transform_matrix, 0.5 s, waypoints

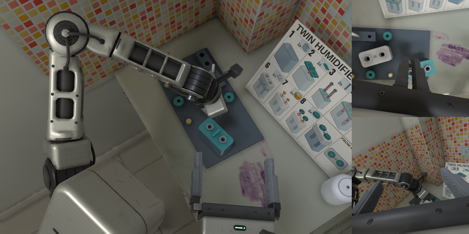R 363 80 544, 40 91 -10, 89 -41 -17, 110. L 465 293 224, 38 -3 -93, -8 -100 0, 8. Base. Camera 258 -7 1108, 8 34 -94, 93 -36 -5
right matrix: 0.197 0.894 0.402 0.363 0.025 -0.414 0.910 0.080 0.980 -0.169 -0.104 0.544; gripper: 0.110
left matrix: 0.922 -0.085 0.377 0.465 -0.079 -0.996 -0.030 0.293 0.378 -0.002 -0.926 0.224; gripper: 0.008
base: 0.000 0.000 0.000

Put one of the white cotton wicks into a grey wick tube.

left matrix: 0.916 -0.146 0.374 0.439 -0.135 -0.989 -0.056 0.234 0.378 0.001 -0.926 0.214; gripper: 0.006
